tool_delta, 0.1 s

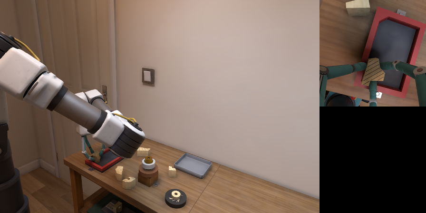R -294 554 875, 16 97 17, 70 1 -71, 29, tips 0 -21 199, 18 11 200, -18 11 200. Base. Camera 1394, 1 31 95, 100 -4 0

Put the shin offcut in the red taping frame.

R500500500500500500502t500499500i500500500m499500500 B500500500
